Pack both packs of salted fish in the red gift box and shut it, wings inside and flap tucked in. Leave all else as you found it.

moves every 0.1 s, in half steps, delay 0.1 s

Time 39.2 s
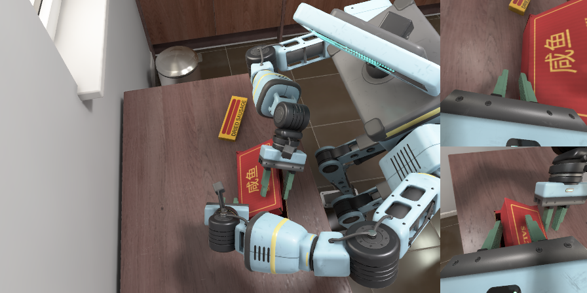C556 R526714354479570432404472501049e523698465 L496732363506571571600500492025e565672303

R506532498503498510500
R504532499503500510500
R504528499500500508500
R500518500
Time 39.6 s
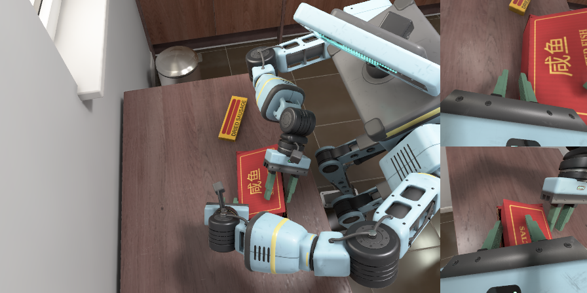C556 R528719354475568431407464499049e524700465 L496732363506571571600500492024e565672303

R500510500501502496522
R506506500502502485500
R513508501502500477500
R512512499501500479500
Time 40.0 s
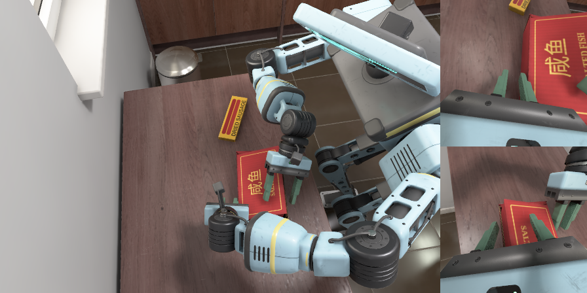C556 R530721354478570431405469499071e524702465 L496732363506571571600500492025e565672303

R510518499502500483500
R508522500501500489500
R504524499
R502520499
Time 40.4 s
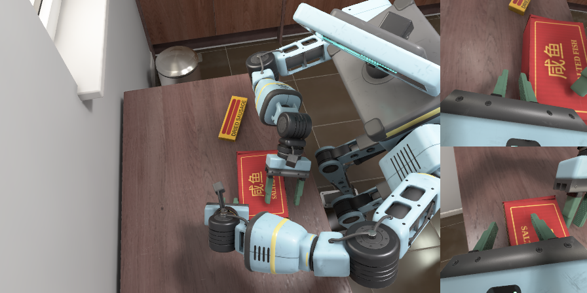C556 R532725354485572432402479499071e524705465 L496732363506571571600500492025e565672303

R500514500
hold
hold
hold
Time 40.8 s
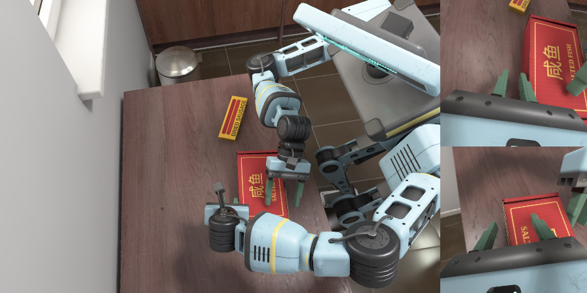C556 R532727354485571432402479499071e525707466 L496732363506571571600500492025e565672303

R500490500499500496500 L496488499
R502474501500500492500 L491474496
R502450514499500488500 L490454486
R504434528498500484500 L490438472
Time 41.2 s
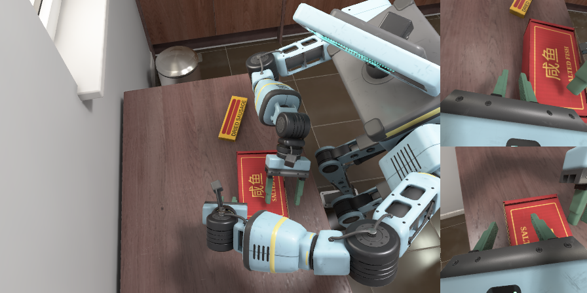C556 R532723355488572431401483499071e524706466 L495728362506571571600499492025e564671303

R502428551498500484500 L499430451
R503428570498500484509 L513430432500500500540
R501436579498500486500 L526432429500500500540e538488471
R501444579497500490500 L534436435500500500540e542484472
